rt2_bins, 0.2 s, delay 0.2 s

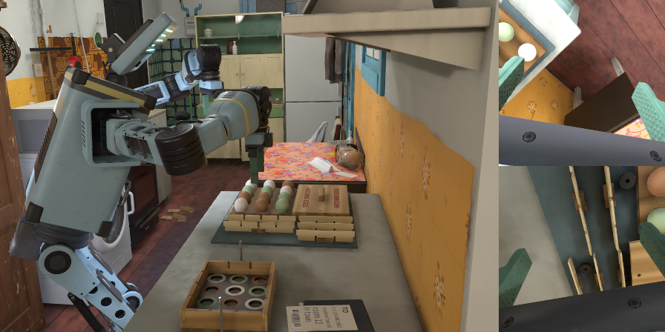R 396 -429 184, 0 -1 -100, 55 83 -1, 110. L 432 13 296, 0 0 -100, 0 100 0, 110. Base. Camera -148 -1580 540, 40 88 -25, 91 -42 -3

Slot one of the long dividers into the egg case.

0 128 128 123 128 128 128 93 128 134 128 128 128 128 0 128 128 128
